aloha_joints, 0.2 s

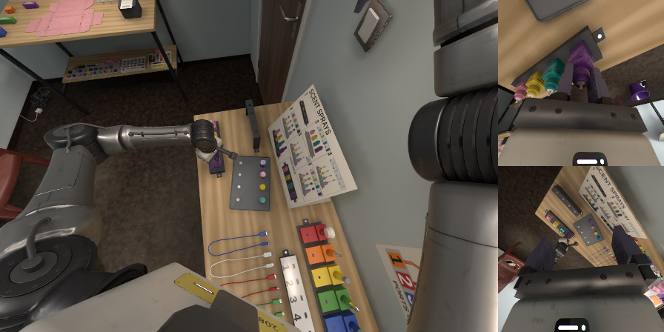R joints 106 -6 -62 41 75 -107 47, 641 44 591, 22 10 -97, 0 -99 -10, 94. L joints 51 57 -76 116 63 -82 -41, 415 275 113, 0 0 -100, -99 16 0, 27. Torso joints 388. Base. Head 24 69. Camera 211 23 751, 33 15 -93, 40 -91 0
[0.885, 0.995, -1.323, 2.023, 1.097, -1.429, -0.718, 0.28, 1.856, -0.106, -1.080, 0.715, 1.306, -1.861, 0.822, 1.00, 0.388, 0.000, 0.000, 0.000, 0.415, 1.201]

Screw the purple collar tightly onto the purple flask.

[0.946, 1.003, -1.403, 2.025, 1.111, -1.393, -1.187, 0.00, 1.858, -0.107, -1.080, 0.713, 1.306, -1.862, 0.820, 1.00, 0.387, 0.000, 0.000, 0.000, 0.415, 1.201]
